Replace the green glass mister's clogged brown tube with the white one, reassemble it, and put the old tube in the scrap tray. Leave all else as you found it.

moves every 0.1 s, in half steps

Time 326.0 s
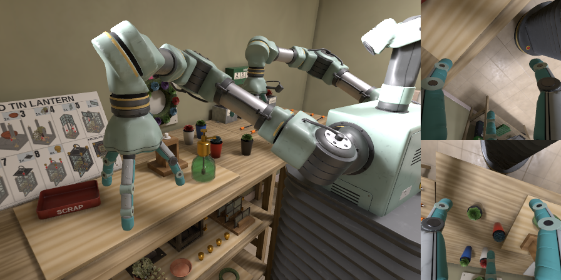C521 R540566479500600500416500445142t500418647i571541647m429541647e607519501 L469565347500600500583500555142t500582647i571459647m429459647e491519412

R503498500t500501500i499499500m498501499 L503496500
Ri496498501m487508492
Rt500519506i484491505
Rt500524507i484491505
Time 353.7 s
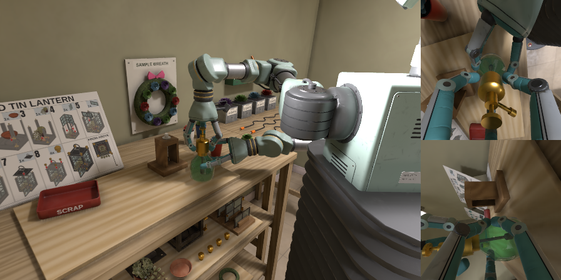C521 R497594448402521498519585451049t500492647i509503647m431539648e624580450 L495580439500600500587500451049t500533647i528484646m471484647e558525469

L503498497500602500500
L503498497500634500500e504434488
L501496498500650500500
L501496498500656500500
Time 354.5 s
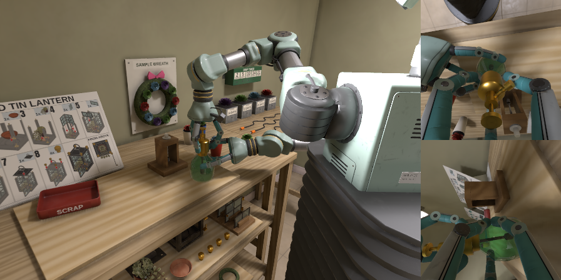C521 R497594448402521498519585451049t500492647i509503647m431539648e624580450 L495580439500600500463500407052t500534647i530483646m470483647e558504465

L503498497502656501500e490428471
L501498498502658501500
L503498497502658501500
L503496497499658502500e480428461
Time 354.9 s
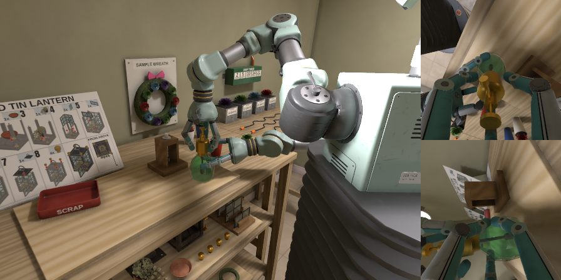C521 R497594448402521498519585451049t500492647i509503647m431539648e624580450 L495580439500600500403500477052t500534647i530483646m470483647e555493460

L503496500499658502500
L503496500500658500500
L501496498500658500500
L501496498500658500500
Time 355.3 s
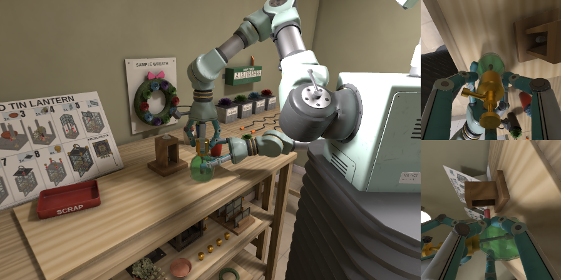C521 R497594448402521498519585451049t500492647i509503647m431539648e624580450 L495580439500600500418500558052t500534647i530483646m470483647e551481453

L503496497502658501500e454432442
L503496500502658501500
L504498498500656500500
L503498500500656500500
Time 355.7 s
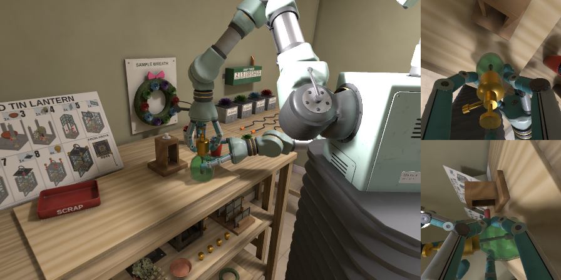C521 R497594448402521498519585451049t500492647i509503647m431539648e624580450 L495580439500600500489500599052t500534647i530483646m470483647e544470443

L503498500500656500500
L501496498501658498500
L501496498503650500500
L501496498503610500500
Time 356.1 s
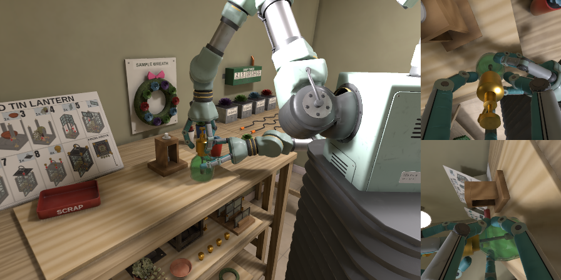C521 R497594448402521498519585451049t500492647i509503647m431539648e624580450 L495580439500600500566500575052t500534647i530483646m470483647e534462432

L503496500502564501500
hold
hold
hold
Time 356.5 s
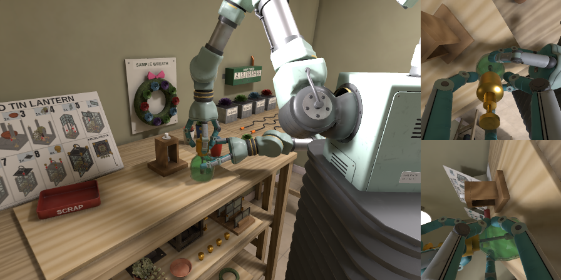C521 R497594448402521498519585451049t500492647i509503647m431539648e625580450 L495580439500600500579500561052t500534647i530483646m470483647e531461428

hold
L500498497500502500500t500496500i497502500m504502500
L500498497500504500500t500495500i496503500m505503500
L501498498t500495500
Lt500495500i496502500m505503500
